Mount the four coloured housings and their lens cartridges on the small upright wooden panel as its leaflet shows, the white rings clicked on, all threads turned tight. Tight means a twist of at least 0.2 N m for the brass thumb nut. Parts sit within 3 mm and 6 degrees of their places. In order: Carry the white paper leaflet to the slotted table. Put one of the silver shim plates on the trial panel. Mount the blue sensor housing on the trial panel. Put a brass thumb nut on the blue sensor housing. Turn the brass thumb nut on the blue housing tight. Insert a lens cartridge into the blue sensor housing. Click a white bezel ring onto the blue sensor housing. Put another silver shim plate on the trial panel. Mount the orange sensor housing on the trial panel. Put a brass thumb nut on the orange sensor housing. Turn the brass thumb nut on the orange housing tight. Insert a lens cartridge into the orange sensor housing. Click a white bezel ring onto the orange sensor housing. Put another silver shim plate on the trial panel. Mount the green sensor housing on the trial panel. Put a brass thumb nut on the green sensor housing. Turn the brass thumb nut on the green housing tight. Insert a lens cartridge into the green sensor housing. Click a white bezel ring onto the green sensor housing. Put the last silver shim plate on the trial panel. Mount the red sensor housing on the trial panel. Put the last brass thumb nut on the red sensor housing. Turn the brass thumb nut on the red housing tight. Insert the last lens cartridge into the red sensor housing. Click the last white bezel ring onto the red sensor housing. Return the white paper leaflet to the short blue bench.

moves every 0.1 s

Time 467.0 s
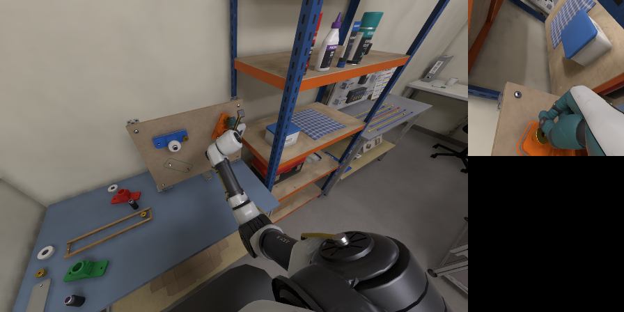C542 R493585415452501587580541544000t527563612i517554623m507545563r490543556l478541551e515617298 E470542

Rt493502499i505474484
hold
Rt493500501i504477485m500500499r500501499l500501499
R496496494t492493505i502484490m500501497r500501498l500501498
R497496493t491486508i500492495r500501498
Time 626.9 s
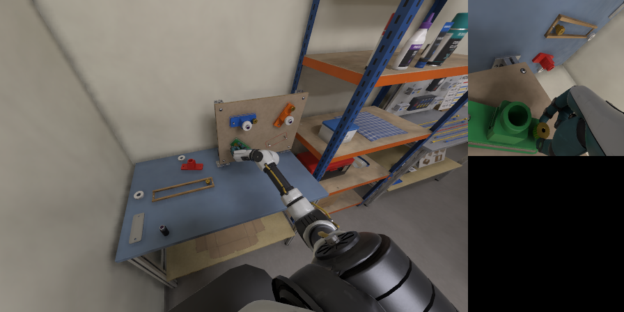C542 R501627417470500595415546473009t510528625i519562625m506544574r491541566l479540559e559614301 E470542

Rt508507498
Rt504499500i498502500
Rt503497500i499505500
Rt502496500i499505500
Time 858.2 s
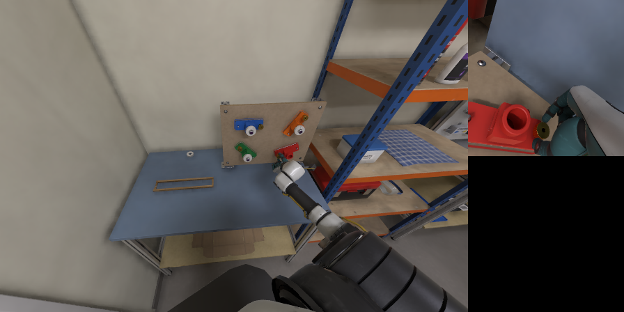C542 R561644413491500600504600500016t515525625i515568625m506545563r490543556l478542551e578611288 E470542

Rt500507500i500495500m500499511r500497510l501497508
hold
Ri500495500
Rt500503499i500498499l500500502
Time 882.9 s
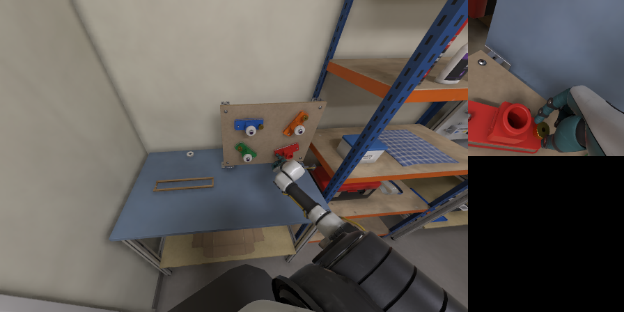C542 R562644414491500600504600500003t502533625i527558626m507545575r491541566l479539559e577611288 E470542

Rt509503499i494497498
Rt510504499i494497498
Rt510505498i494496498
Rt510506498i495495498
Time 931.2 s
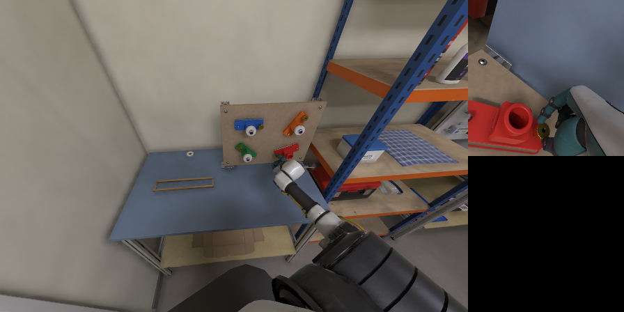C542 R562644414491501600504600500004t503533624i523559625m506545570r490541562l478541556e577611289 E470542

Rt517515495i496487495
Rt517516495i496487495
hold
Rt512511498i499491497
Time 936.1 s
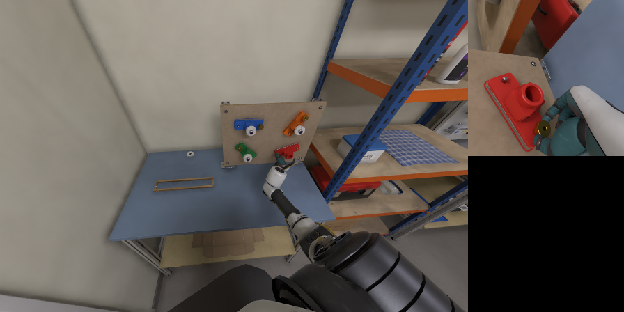C542 R561644415491500600570572506008t516530624i515563625m507544567r491540560l479539555e561619290 E470542

Rm500500497r499500497l500501498
hold
R500497499m500500497r500501498l500501498
hold
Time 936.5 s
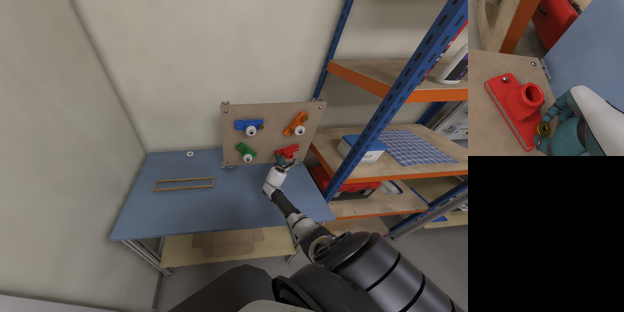C542 R561643415491500600570572506008t516530624i515563625m507544564r490540557l479541552e561619290 E470542

hold
R500497498500500502500m500501499r499501499l500501499
R500497498500500504500
R500498499500500505500
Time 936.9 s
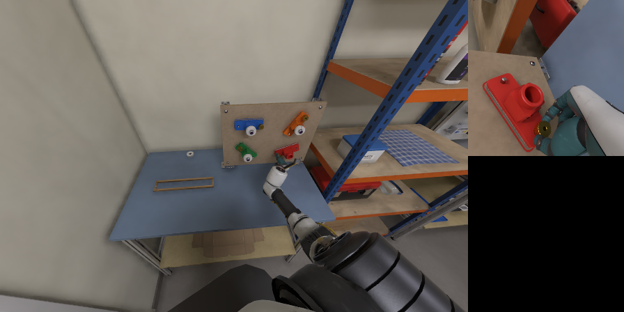C542 R561643415491500600567574506008t515530624i515563625m507545562r490541556l478542551e561619289 E470542

R500498499500500505500r500502499
R500498498500500505500
R500498498500500505500
R500498499500500505500
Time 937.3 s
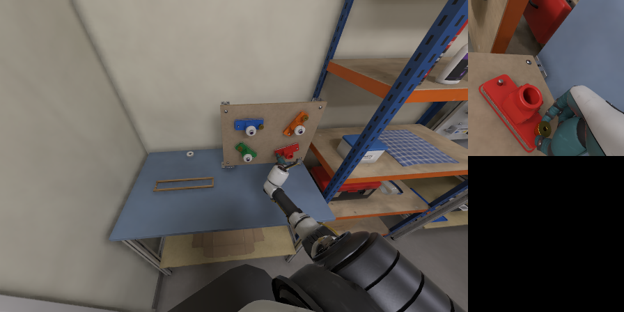C542 R562643415491500600562578506008t514530624i515563625m507545562r490543555l478542551e562619289 E470542

R500498498499500505500
R499498498499500505500
R499498499500500505500
R499498498500499505500
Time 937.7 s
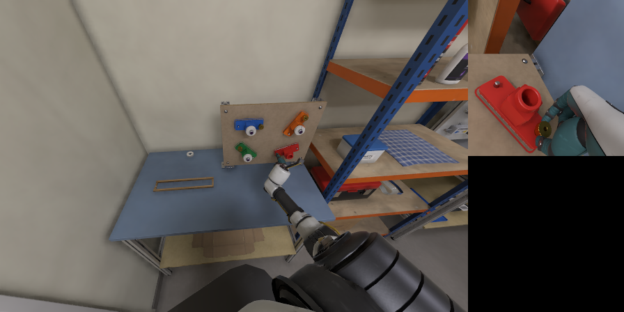C542 R562643415491500600556583505008t512530623i515563625m507545562r490543555l478542551e563618289 E470542

R499498498500499505500t508534484
R499498499499500505500
R499498498499500505500
R499498498500500505500
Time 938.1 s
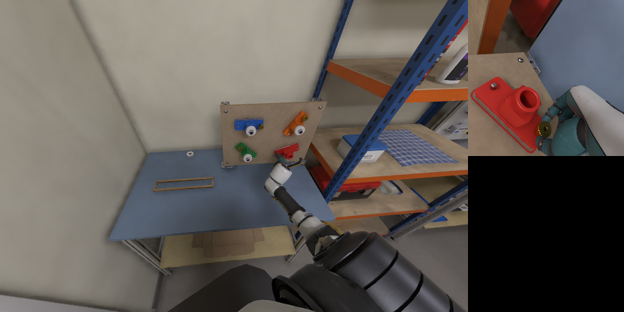C542 R561643415491500600551586504008t512531623i516563625m507545562r490543555l478542551e565618289 E470542

R499498499500500505500
R499498498500500505500
R499498498499500505500
Rt510534484
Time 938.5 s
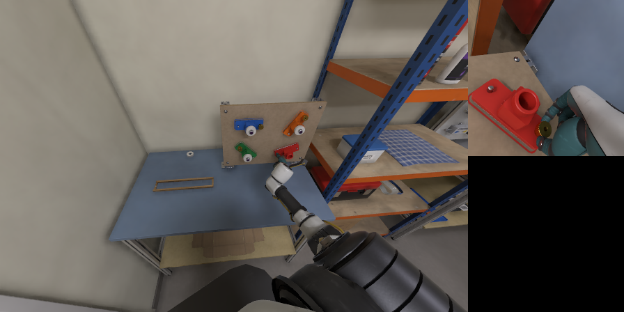C542 R561643415491500600545589504008t511531623i516563625m507545562r490543555l478542551e566617289 E470542

R499498498500500502500
hold
Rt512534484
hold
R499498498500499501500
R499498498500499503500
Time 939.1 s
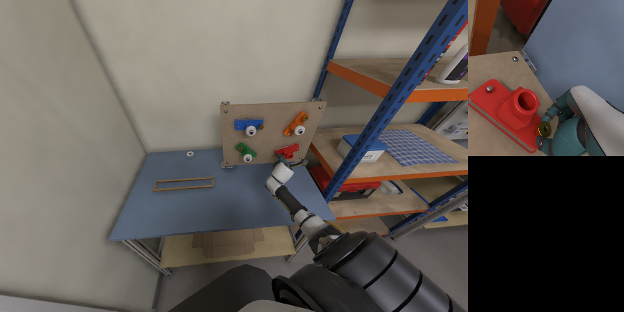C542 R561643415491500600544590504008t512531623i516563625m507545562r490543555l478542551e567617289 E470542

R499498498500500504500
R499498498500500505500
R499498499500500505500t513535484i506467484
R499498499500500505500
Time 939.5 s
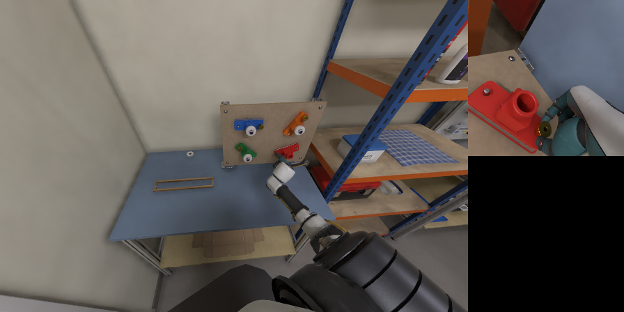C542 R561643415491500600539592504008t511531623i516563625m507545562r490543555l478542551e568616289 E470542

R499498498500500504500
hold
hold
R499498499500500503500t515535483
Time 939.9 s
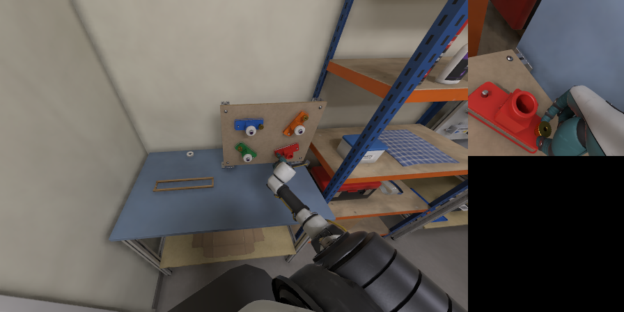C542 R562643415491500600536593503008t511531623i516562625m507545562r490543555l478542551e568616289 E470542

R499498499499500505500
R499498498499500505500
R499498498500499505500
hold
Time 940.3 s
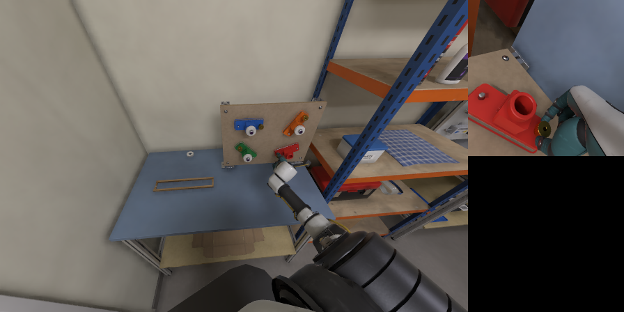C542 R561643415491500600531595503008t513530624i516563625m507545562r490543555l478542551e570616289 E470542

R499497499500500502500
hold
hold
hold
R500498499500500503500
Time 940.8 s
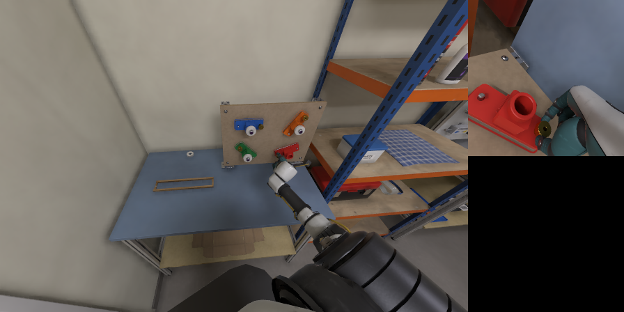C542 R561643415491500600531595502008t513531623i516563625m507545562r490543555l478542551e570615289 E470542

R500498498500500504500t514535483i506468484
R500498498500500505500
R499498499500500505500
hold
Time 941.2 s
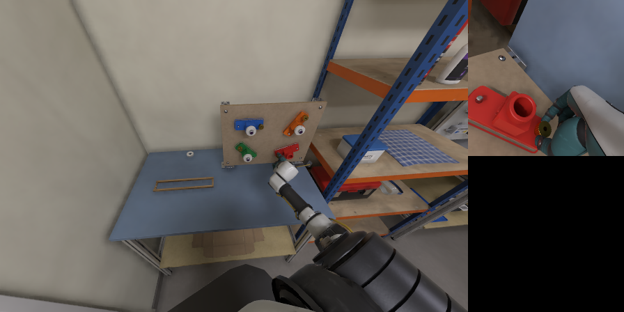C542 R561643415491500600526597502008t514531624i516563625m507545562r490543555l478542551e571615289 E470542

hold
hold
R499498498500499503500
R499498498500499505500t514535483
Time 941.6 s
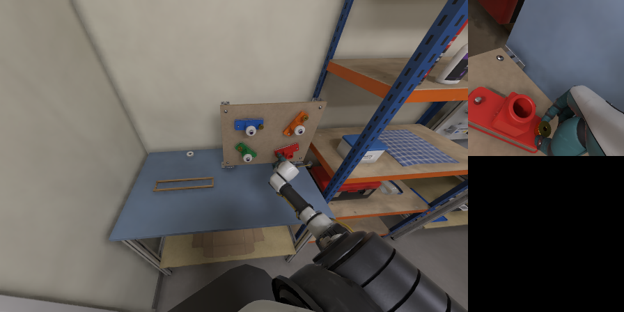C542 R561643415491500600524597502008t514530624i516563625m507545562r490543555l478542551e571615289 E470542

R500498499499500506500
R500497499499500505500
hold
R499498499500500502500
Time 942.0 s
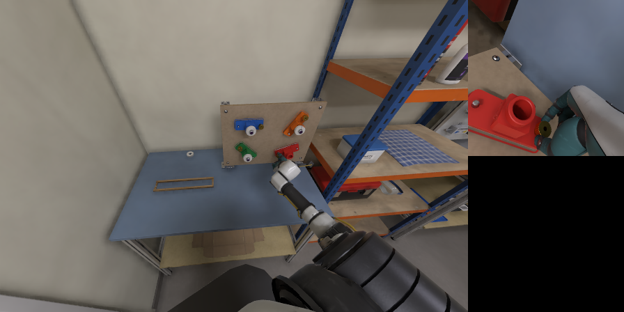C542 R561643415491500600519598501008t514530624i516563625m507545562r490543555l478542551e573614289 E470542

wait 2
Rt511527490i504475490
Rt504510498i501491498
Rt500499500i500501500
Rt500497500i499503500
R499498499t501495500i499505500
Rt501491500i499508500m500499505r500498504l500498504
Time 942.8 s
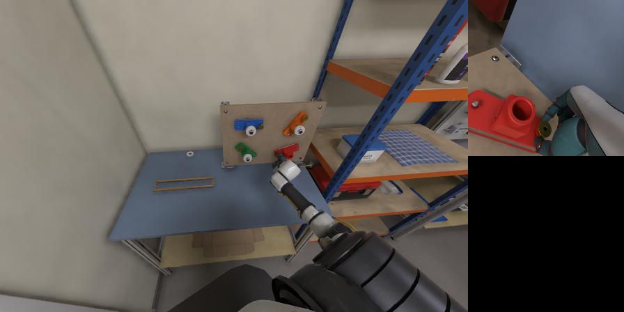C542 R561643415491500600518598501014t514527624i516567625m507545562r490543555l478542551e573614290 E470542

Rt501493500m500499506r500499503l500499503
Rt501497500i500503500m500500507r500498506l501498506
Rm499500506l500500503
Ri500499500m499500505l500500503
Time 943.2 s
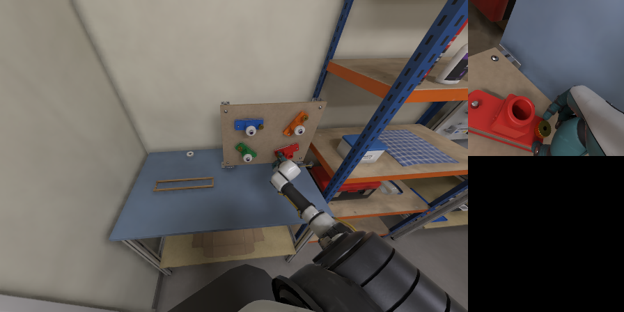C542 R561643415491500600518598501022t515521624i515573625m506544570r490541562l478540556e573614289 E470542

Rr500500502l500500502
Rm500500502r500500502
Rr500500502
Rr500500502l501500501
Rr500500502
hold
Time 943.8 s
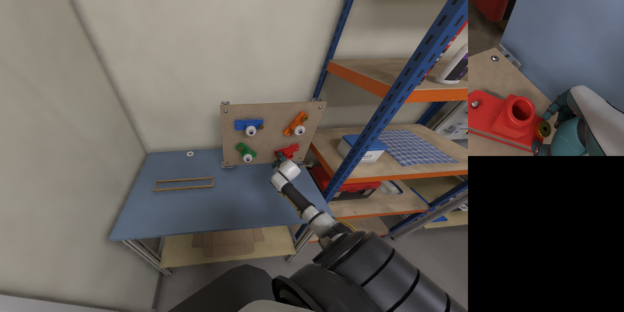C542 R561643415491500600518598501022t515521624i515572626m506544574r490540566l479540559e573614289 E470542

R500498497t500497501i500503500
R500498493l500499501
R500498486t500498500
R501498479
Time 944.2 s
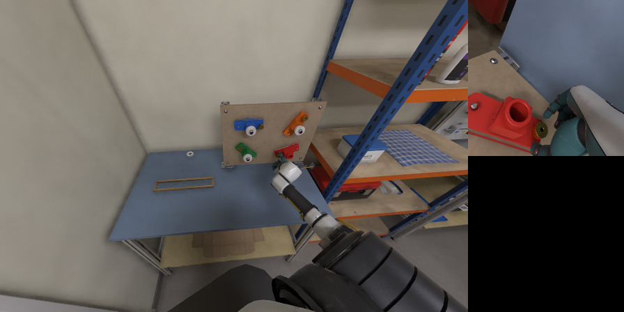C542 R562643412491500600518598501026t515519625i515575626m506544574r490540566l479539560e575613287 E470542

R502498472
R503498469
R501499474
R500499486
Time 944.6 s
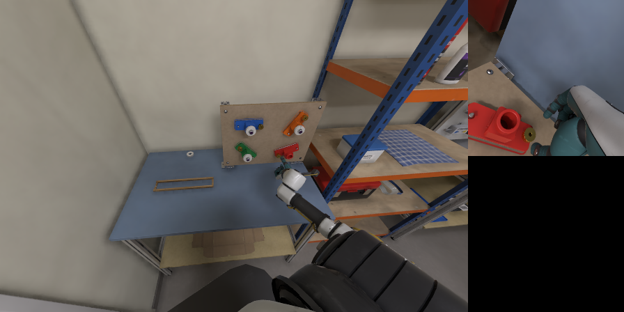C542 R562643402491500600518598501026t515519624i515575626m506544574r490540566l479539560e584610280 E470542

hold
hold
hold
R499498500
R499498500
